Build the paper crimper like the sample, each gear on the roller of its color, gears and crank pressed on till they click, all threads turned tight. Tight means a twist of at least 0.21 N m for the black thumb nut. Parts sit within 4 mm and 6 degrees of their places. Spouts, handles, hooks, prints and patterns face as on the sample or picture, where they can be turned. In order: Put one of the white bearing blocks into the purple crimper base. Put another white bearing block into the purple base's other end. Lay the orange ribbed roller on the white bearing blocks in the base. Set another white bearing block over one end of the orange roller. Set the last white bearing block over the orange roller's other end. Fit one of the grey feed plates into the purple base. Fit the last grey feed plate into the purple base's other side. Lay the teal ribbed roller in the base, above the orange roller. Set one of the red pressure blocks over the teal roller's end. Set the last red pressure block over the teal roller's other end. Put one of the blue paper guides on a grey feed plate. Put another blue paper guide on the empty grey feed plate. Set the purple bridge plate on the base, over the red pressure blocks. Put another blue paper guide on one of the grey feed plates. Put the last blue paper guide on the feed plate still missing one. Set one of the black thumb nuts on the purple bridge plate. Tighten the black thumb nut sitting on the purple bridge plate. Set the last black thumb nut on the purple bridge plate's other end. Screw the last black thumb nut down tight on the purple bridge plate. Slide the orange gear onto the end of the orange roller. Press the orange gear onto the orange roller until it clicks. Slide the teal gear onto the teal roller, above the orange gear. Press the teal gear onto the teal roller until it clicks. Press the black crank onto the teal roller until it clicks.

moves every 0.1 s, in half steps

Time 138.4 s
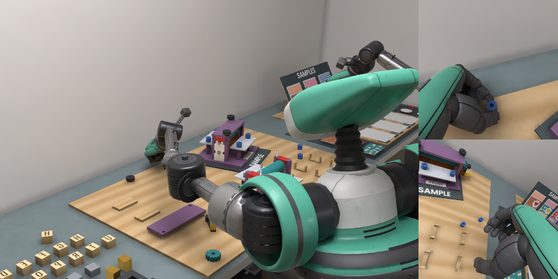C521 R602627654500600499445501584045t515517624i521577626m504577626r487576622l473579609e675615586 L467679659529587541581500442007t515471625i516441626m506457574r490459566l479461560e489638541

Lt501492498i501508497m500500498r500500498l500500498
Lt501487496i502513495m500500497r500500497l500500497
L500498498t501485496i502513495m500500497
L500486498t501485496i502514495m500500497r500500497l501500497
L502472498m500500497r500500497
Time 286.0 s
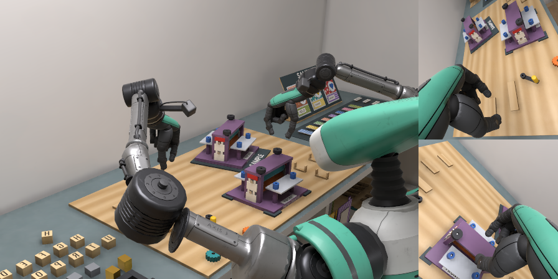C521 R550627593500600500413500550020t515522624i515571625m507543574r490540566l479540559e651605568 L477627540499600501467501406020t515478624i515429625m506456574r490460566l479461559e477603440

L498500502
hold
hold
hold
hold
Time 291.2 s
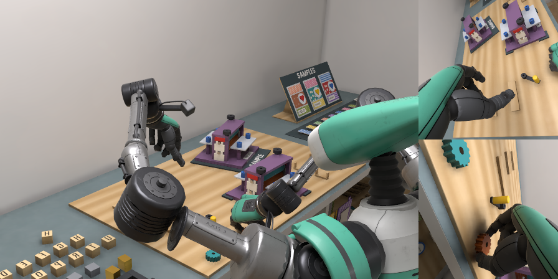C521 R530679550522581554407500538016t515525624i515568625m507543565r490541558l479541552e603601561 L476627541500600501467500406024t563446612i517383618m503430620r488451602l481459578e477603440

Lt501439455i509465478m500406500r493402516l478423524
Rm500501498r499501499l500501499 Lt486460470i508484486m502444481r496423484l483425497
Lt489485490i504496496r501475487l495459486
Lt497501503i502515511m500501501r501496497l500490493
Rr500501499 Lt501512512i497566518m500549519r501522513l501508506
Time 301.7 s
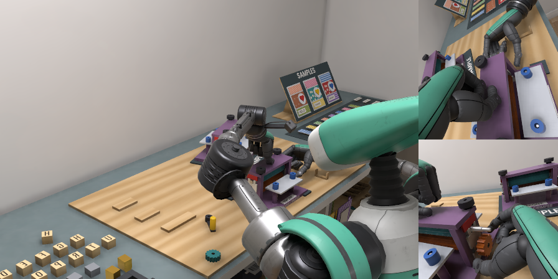C521 R563671627437555445425473560031t516515625i515579626m506544573r490540563l479538557e658653570 L542658606502600504467505406000t534440606i521458563m505459564r490463558l478463554e510614501

R510500510498508500500r500500502 L497476496
R513498514498510500500r500500502l500500501 L492454489500502502500
R513498514498510502500r500500502l500500501 L481442475500504502500t500494496
R510500510498508502500r500500502 L464454452498508500500t500492494e458474464
R510500508498508500500t500504500i500496500l500501501e507508494 L450474435496512501500t500492494e440478449
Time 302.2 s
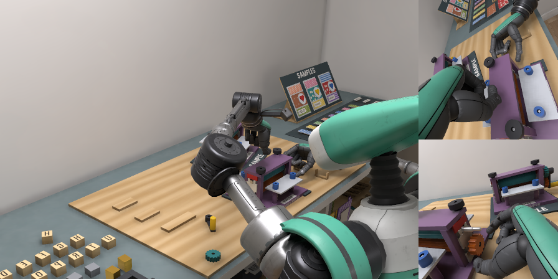C521 R566671630432553449430473566029t515516625i515577625m506544574r490540566l479538559e660653569 L537648599501600503464503407000t535438605i521458563m505459564r490463558l478463554e506609497

R505500505t500509500i500491500e505508497 L439500425496514501500e428490439
Rt500512500i500488500 L439524423496514503500
Rt499512500i500488500 L445546430496514501500
Rt500502499i500497499 L452562436496514501500
Rt501517495i502483495m500500499r500500498l500500499 L460570443496512501500
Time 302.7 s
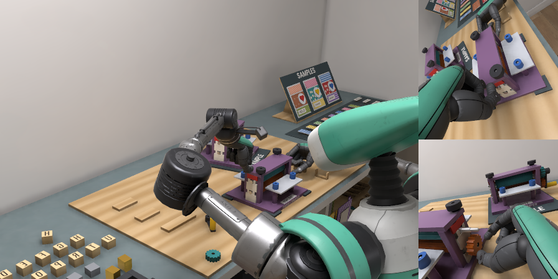C521 R566671631431553450431474567010t515529624i515564625m506544574r490540566l479539559e661654569 L523657582500600501453501412000t535436603i521458563m505459564r490463558l478463554e489611482

Rt500502500i500497500m500500501r500501500l501500500 L469564459496510503500e468522466
Rt500501501r500500501 L491552488496510501500
Rt500498501i500502501m500500501r500500501l500500501 L513536512498508500500
Rt502522492i504478491m500500498r500500498l500500498 L523520524
Rt500502500i500499500m500500499r500500499l500499500 L519506523
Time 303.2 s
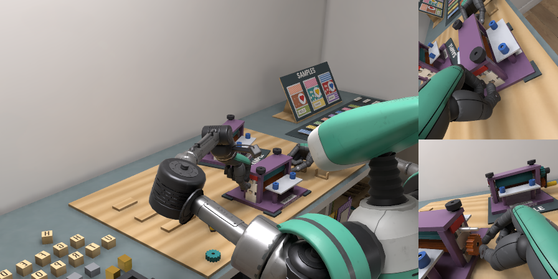C521 R566671631431553450431474567000t516541622i517551622m506544573r490540565l479539559e661654569 L523667581499600500447499415000t535436603i521458563m505459564r490463558l478463554e486616481

Rt499494502i498507503m500500501r500500501l500500501 L511500512
Rt499492502i498509503m500500501r500500501l500500501
L500498500
Rt500499500
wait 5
R502498498
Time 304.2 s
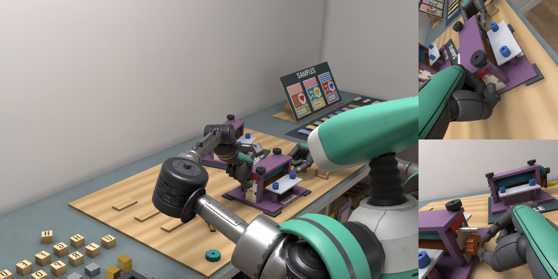C521 R566671631431553450431474567004t515533624i516560625m506544574r490540566l479539559e661654569 L524667582499600500447499415000t535436603i521458563m505459564r490463558l478463554e488616483

hold
hold
hold
R497500496 L502500502
R494500493 L507502505500498500500
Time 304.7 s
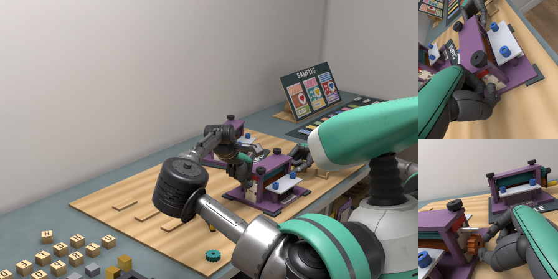C521 R566671630431553450431474567004t515533624i516560625m506544574r490540566l479539559e661654568 L524667583499600500448499415000t535436603i521458563m505459564r490463558l478463554e488616483

R494500493500498502500 L509502506
R494500493 L507500505502498500500
L505500503
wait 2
R500498500
R500498498
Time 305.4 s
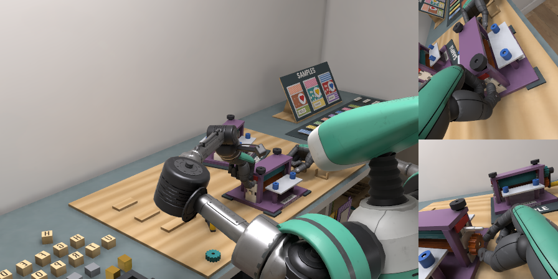C521 R565671629431553450431473567004t515533624i516560625m506544574r490540566l479539559e661654568 L526667584499600500449500414000t535436603i521458563m505459564r490463558l478463554e488616484

R497498495 L502498502
R494498491 L505498505
R493498487 L506498507
R490498484 L505500505
R488498480i500501500 L505498505
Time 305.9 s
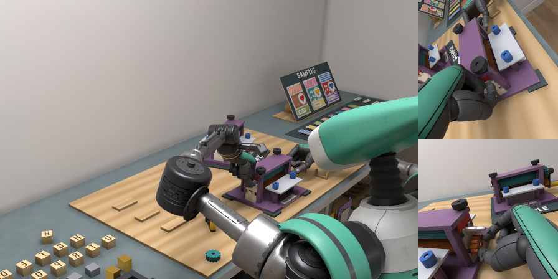C521 R565671628431553451431473568003t514534624i515561626m506544574r490540566l479539559e663654568 L527667585499600501449500414000t535436603i521458563m505460563r490463558l478463554e489617485

R483498479t502499501 L507498507
R483498479
Rt503497502i500499500 Lt499499499i500499502
Rt504496502 Lm500499502
Rt505496501
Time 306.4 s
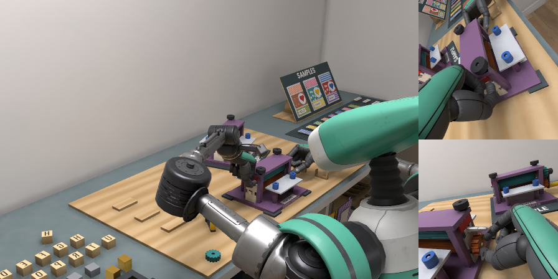C521 R565671628431553452432473568003t512535624i515562626m506544574r490540566l479539559e664654567 L527667585500600502449501414000t535435603i520459562m505460563r490463558l478463554e489617484

Rt506495501i500498500
R481500477498496502500t507495501 L507498507i501499503m500499503
R481500475498498502500t507495501 L510498508i501498503
R478500472498498502500 L511498512
R475500470498498500500t507495501i500498499 L513498514496500501500
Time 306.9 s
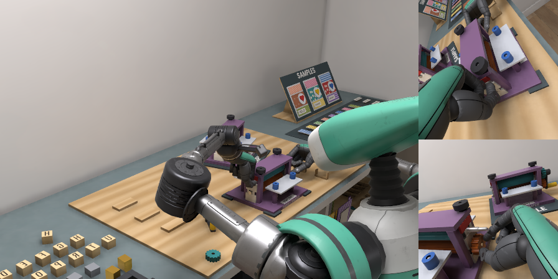C521 R565670628429553454434473570003t513534624i515561626m506544574r490540566l479539559e665654567 L527667585500600502449502414000t534435603i521459562m505461563r490463558l478463554e489617484

R475500470t508495501 Lm501498503
Li501498504
R475500470496492503500t509494502
Rt505502500i501493498m500500499 Lm500498504
R476500472t504512497i503485495m500500497r500500497l500500498 Li500497505
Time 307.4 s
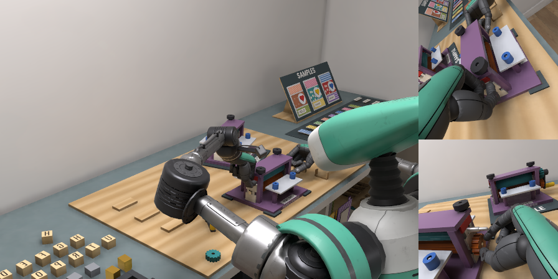C521 R565670628429553455435473571003t512535623i515562625m506544574r490540566l479539559e666653566 L527667585501600503449504414000t534435603i521459562m506461563r490463558l478463554e488618484

R479502480t505521492i505476490l501500497 L510498508m499497504
R485502489498490502500t505521492l501500498 L507498507494500501500
R491500496498488502500t503514495i501481493l501500500 L505498503496500501500m500497504
R493496497t500502499i494497499m500500502r500500502l500500502 L502498502
R500500500500492500500t501484504i493513504m500500503 L500496500496500503500e510488508
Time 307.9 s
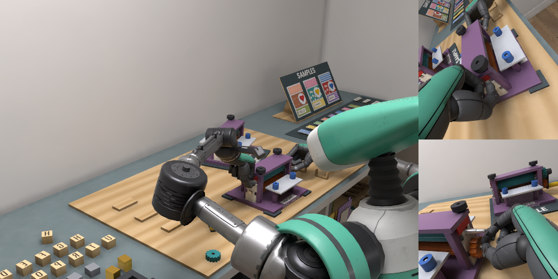C521 R565670629430553451432473568000t513541622i518553623m506544573r490540564l479539558e663654568 L526667585502600504448505414000t534435602i521457566m506458566r490463558l478463554e488618483

R506504507t502485503i497514503r500500502l500500502 L500496500i500498503m500499502
Rt501489502i498511502 Li500499501
R502500502500498500500t500495501r500500501 Li500500501
L502500502498500500500
Li500501500m500501500
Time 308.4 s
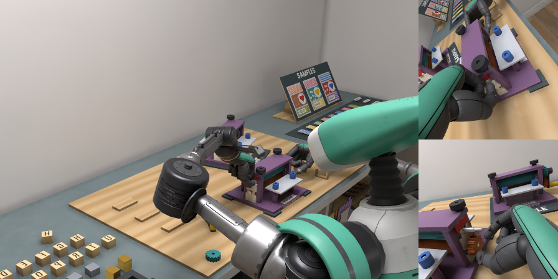C521 R565671630431553450431473567012t515527625i516565625m506544574r490540566l479539560e661655568 L526667585502600504448504415000t534435602i521456566m506458567r490463558l478463554e488617483

Li500501499m500501499
hold
R500500502 Li500500499m500501498
hold
R502500502 L502500500m500501497
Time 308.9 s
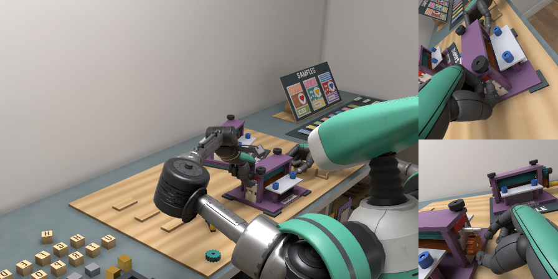C521 R565671630431553450431473567012t515527625i516565625m506544574r490540566l479539560e661655568 L526667585502600503448504415000t534435602i521457565m506459565r490463558l478463554e488617484

Li501500499m500501498
hold
R500498500 Li500501499
R505496505 L497500495i500501499
R513492516 L486500482
R521476524t500495500i500505500 L472496465500498500500i500501499
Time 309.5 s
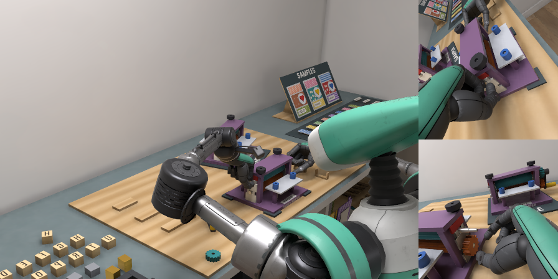C521 R568670632431553450431473567012t515527625i516566625m506544574r490540566l479539560e661654569 L525667583501600503448503415000t534435603i521458564m506460564r490463558l478463554e487617482

R525452532502500500500t500490500i500511500 L457488448500496500500
R518432519505498497500t500488500i500513500 L444472436500486500500
R503422493513494495500e507464505 L436452436498474500500e470464423
R482420463523492491500e522462499 L436434438498466500500t500499499e480454422
R467420439529488490500e526464497 L439424441498462500500e489454427
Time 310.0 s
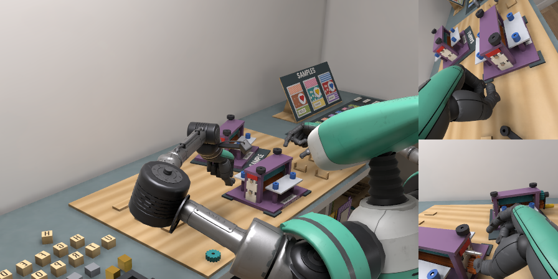C521 R568653631436561454427469561031t515515625i515579625m506544574r490540566l479539560e661647570 L510657568501600503466503406000t534435602i521458564m506460564r490463558l478463554e479611465

R460422425532486487500 L439424443498462500500e492464430
R455424421534486487500 L438426446496460501500e497466437
R452432418534486489500 L438424446496460501500e502468438
R451444412534486489500 L438424446498460500500e505470444
R451464410534486487500 L440428447498462500500
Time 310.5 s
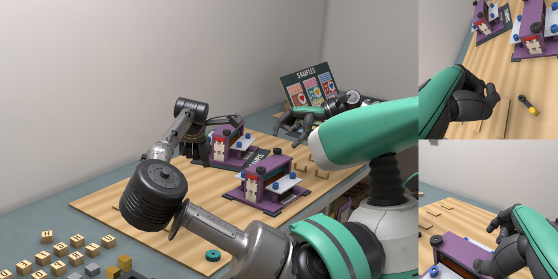C521 R557638611449580468417463541032t515515625i515579625m506544574r490540566l479539560e664640570 L494638554500600502500502400000t534435602i521458564m506460564r490463558l478463554e478603448

R448476409534486487500 L445430452498466500500
R446498405534484487500 L455446460496472501500
R445512401534484489500 L468460472498480500500
R445526401534486489500 L480476484498488502500
R445534403534486489500
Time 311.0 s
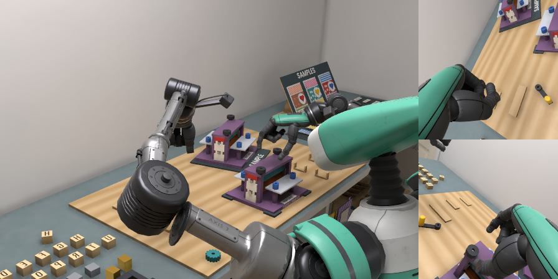C521 R543640587462592489408464519032t515515625i515579625m506544574r490540566l479539560e661637571 L485627546500600501519501402000t534435602i521458564m506460564r490463558l478463554e479600440

R445536401532486487500e464490514
R447538401532486487500
R447538401532486487500
R447540401532486489500
R445540401532486489500
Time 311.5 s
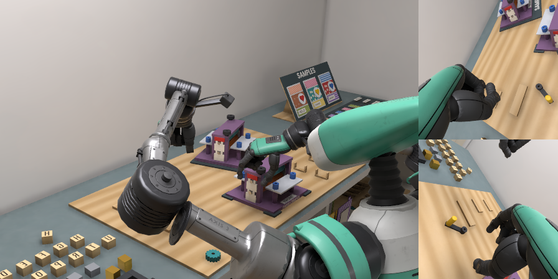C521 R530651563473595513404473498032t515515625i515579625m506544574r490540566l479539560e648636575 L485627546499600501519501402000t534435602i521458564m506460564r490463558l478463554e479600440

R445540401532486489500e410488510
R447538401534486487500e399482505
R447540403534488487500e391482496
R447540401532486489500e383486485
R447542401532486489500e381484476
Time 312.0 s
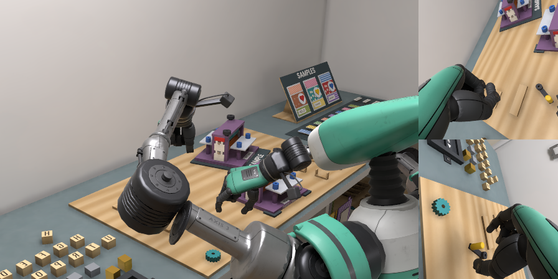C521 R516661540480591538403487480032t515515625i515579625m506544574r490540566l479539560e621632576 L485627546499600501519501402000t534435602i521458564m506460564r490463558l478463554e479600440

R450542406531486490500e382484465
R454536414529488490500
R463530428525490491500
R475520446517494494500
R486512470510496498500
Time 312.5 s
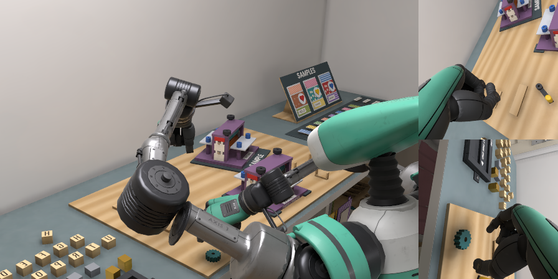C521 R506669522484582555404500471032t515515625i515579625m506544574r490540566l479539560e596629566 L485627546499600501519501402000t534435602i521458564m506460564r490463558l478463554e479600440

R496506489504498499500
R500500498
hold
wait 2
R502510500
R502522500
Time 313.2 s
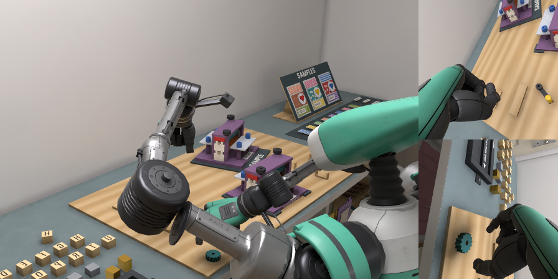C521 R506670522484581556404501471032t515515625i515579625m506544574r490540566l479539560e594629565 L485627546499600501519501402000t534435602i521458564m506460564r490463558l478463554e479600440

R502536500500498500500
R500542500t500504500i500497500
R500538500t500507500i500495500
R502528500
R502514500t500505500i500495500
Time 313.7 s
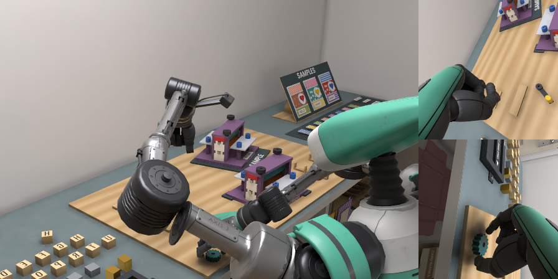C521 R506679522483581555405501470024t515520625i516575625m506544574r490540566l479539560e594634566 L485627546499600501519501402000t534435602i521458564m506460564r490463558l478463554e479600440

Rt500505500i500495500
Ri500495500
Rt500505500i499495500
Rt500505500i499495500
Rt501502499i500498499
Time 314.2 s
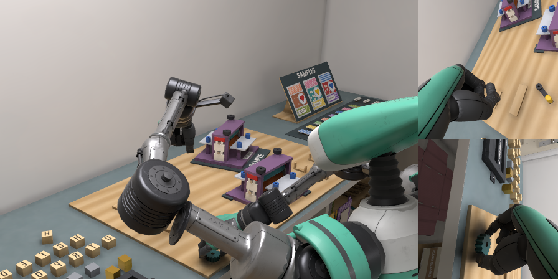C521 R506679522483581556405501470017t515525625i515570626m506544574r490540566l479539560e594634566 L485627546499600501519501402000t534435602i521458564m506460564r490463558l478463554e479600440

Rt502512497i502489497m500500498r500500499l500500499
Rt502522493i503479493m500500497r500500497l500500497
R500498500t502525492i503477493m500500497l501500497e500492500
R500484500t501516496i502484496m500500497r500500497
R500466502498500500500t501512497i502488497m500500497r500500497l501501497
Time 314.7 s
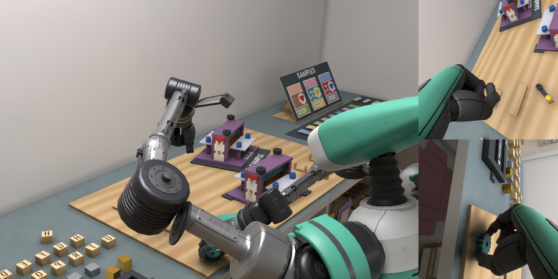C521 R506679522483582555405501470015t515527624i515569625m506544571r490540563l479539557e594633566 L485627546499600501519501402000t534435602i521458564m506460564r490463558l478463554e479600440

R504440507496502501500m500500497
R510420516492504502500m500500497r500500497l500500498
R520408537483506506500m500500497r500500497l500500498e548472523
R530406555473510510500
R539410570468512511500t501514497i501487497m500500497r500501498l500501498
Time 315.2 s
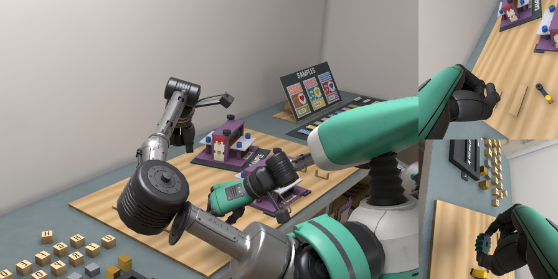C521 R509662527483586549404496473015t515526624i516569625m506544567r490540559l479540553e604627570 L485627546499600501519501402000t534435602i521458564m506460564r490463558l478463554e479600440

R542416577468512511500m500500497r500501498
R546430586465514509500t502517496i502484496
R550446592465514509500t502519494i503481494m500501498r499501499l500501499
R555468599466514511500t502522493i503478493e607524515
R558484604466512511500t501514496i501485496m500501499r500501499l500501499 L502500502
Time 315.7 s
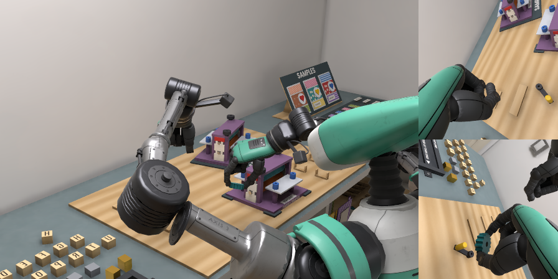C521 R522644549477595521403478490015t515527624i516569625m506545563r490541557l478541551e629631576 L485627546499600501519501402000t534435602i521458564m506460564r490463558l478463554e479600440

R559494606468512511500t501511497i501488497r500501499 L510504510500502500500
R559498606468512511500t502513497i502487497 L523510522500506500500
R557500607467512509500t501512497i502488497r500501499 L539518541500512500500e508490537
R559502606467512509500 L555524558500516500500e513486554
R558502604469514510500 L566530570500518500500e516490566
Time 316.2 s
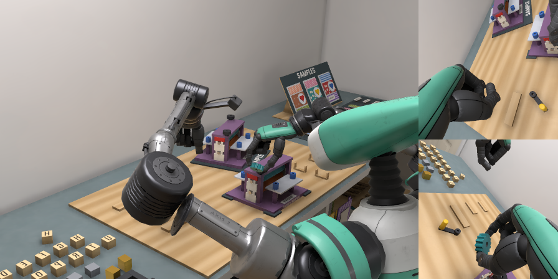C521 R536643574468595495405469508016t515526624i515569625m506545562r490543556l478542551e652639574 L492630554499600500512501401000t534435602i521458564m506460564r490463558l478463554e481598447

R558502604469514510500 L573536577500520498500e518498576
R558500604467512509500 L575534578502520498500e521502581
R559500606467512509500 L576534580502520500500e525506583
R558502604468512511500 L575534578502520500500e530510584
R560504602468512511500 L575536578502522500500e534516585
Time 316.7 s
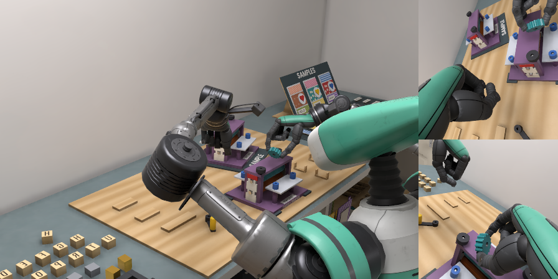C521 R551643600457586473411465528016t515526624i515569625m506545562r490543556l478542551e662642571 L511639574500600500494500400000t534435602i521458564m506460564r490463558l478463554e487599468

R560508602468512511500 L575536578502522500500e541520588
R558514602467512509500 L575536578502522500500e545528587
R555532599467514509500 L576536580502520500500e552532583
R552546593466514511500 L573534579502520500500e559534580
R548564584468514511500t501514497i502487497 L568532570502518500500
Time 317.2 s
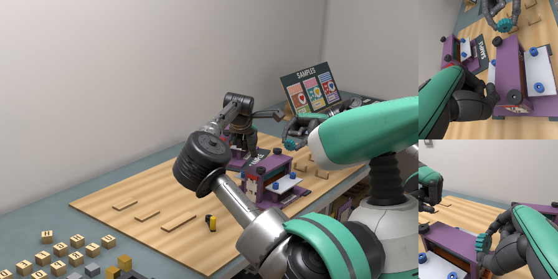C521 R565648625445571455418467547016t515526624i515569625m506545562r490543556l478542551e659646571 L531649594500600500475500403000t534435602i521458564m506460564r490463558l478463554e500606490

R542570575469512510500t501512497i502488497 L557530560502516500500
R529570553473510508500t501514497i502487497 L535538540500510500500
R515560532477508507500 L519544521500506500500
R496538503484506503500t502517496i502484496 L505538505
R484512483t501512497i501488497 L502526500
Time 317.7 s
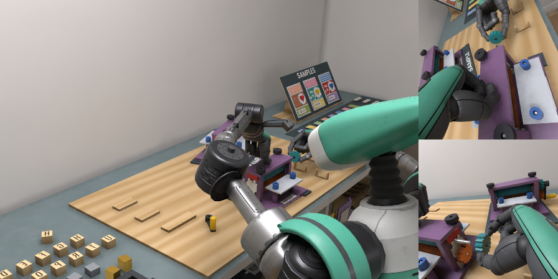C521 R571663636437555445425473560016t515526624i516569625m506545562r490543556l478542551e652652572 L539659603500600500467500406000t534435602i521458564m506460564r490463558l478463554e508614500

R488500482 L500512498
R494498493
hold
Lt500501502
R500500500
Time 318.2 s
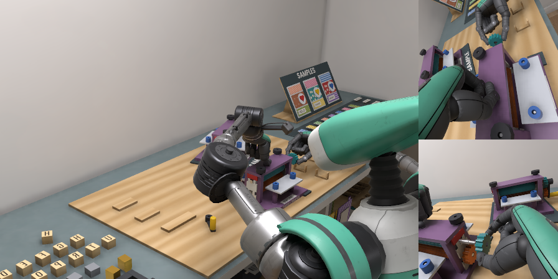C521 R569663634437555445425474561016t515526624i515569625m506545562r490543556l478542551e653653572 L539659603501600501467501406000t534434600i521458564m506460564r490463558l478463554e508615499

Lt500501503
R500500498
R497498495500502500500
R494498493 Lt500501503
R494498493500502500500
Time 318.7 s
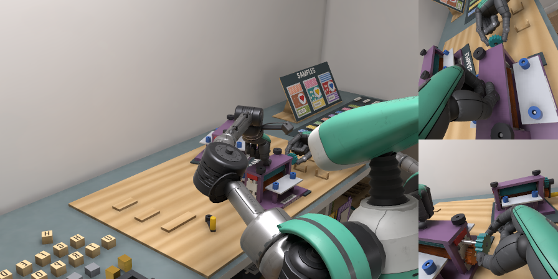C521 R568662633436555446426474561016t515526624i515569625m506545562r490543556l478542551e655653571 L539659603501600501467501406000t534434601i521458564m506460564r490463558l478463554e507615499

R493500493 Lt500502503
R492500491e510496498
R492500491e510496498 Lt500502504
R493500493e507498496
R494502493
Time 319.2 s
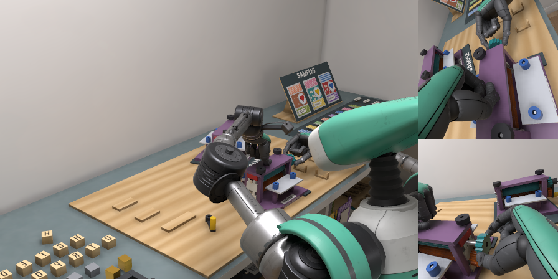C521 R567662631436555446426474562016t515526624i515569625m506545562r490543556l478542551e657653571 L539659603501600501467501406000t534434601i521458564m506460564r490463558l478463554e507615499

R492500491
R492500491
R493500493
R494500493
R492500491 Lt500503503
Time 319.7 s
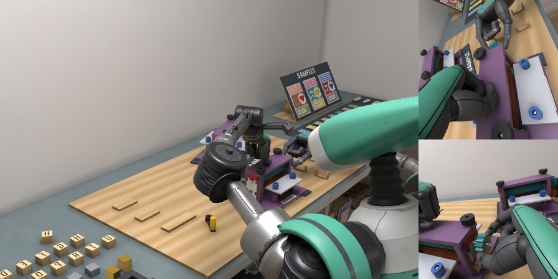C521 R565662628436555446426474562016t515526624i515569625m506545562r490543556l478542551e658653570 L539659603501600501467501406000t534434602i521458564m506460564r490463558l478463554e508615499

R492500491
R492500491
R494500493
hold
R498500498
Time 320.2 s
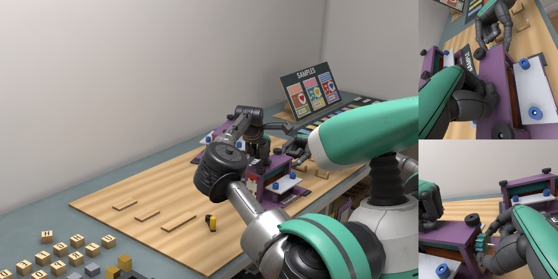C521 R563662627436555446426474562016t514526624i515569625m506545562r490543556l478542551e659653570 L539659603501600501467501406000t534434601i521458564m506460564r490463558l478463554e508615499

hold
hold
R497500496 L500514500t500503504
R496498493t503519495i502481495m500500501r499500501 L502520502
R494498489t504524492i503476492 L502524502
R491498486t505530489i505471489 L503528504
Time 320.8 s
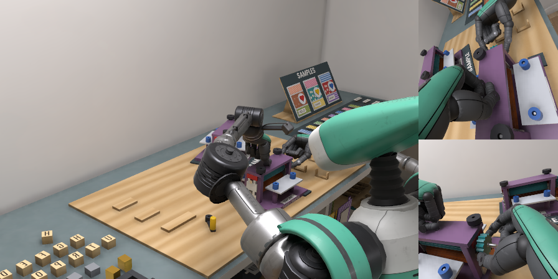C521 R563662626436555447426474562015t513527624i514569625m506545563r490543556l478542551e660653569 L540659603501600502467502406000t534434600i521458564m506460564r490463558l478463554e508615500

R489500484t506534486i506466486r500501500 L503530504
R486498480t508538483i507461482 L503530504
R485498479t510541479i505456477 L502530502
R485500477t513545475i508453473 L502530502t500505507
Rt515546474i511451471 Lt500506508
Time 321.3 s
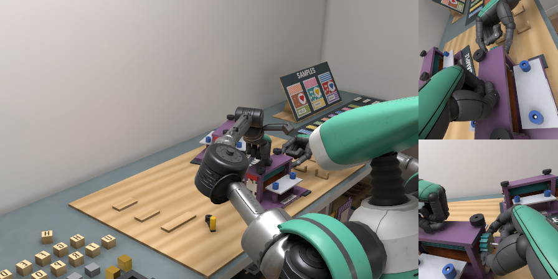C521 R563662624435555448427474563012t508531622i515572625m506545563r490543556l478542551e662653568 L540660604502600502467503406000t534433599i521458564m506460564r490463558l478463554e508616500

Rt513545474i510450472m500500499
R483498485t512543475 Lt500506509
hold
R483498485 Lt500507510
R480500482 L502534500
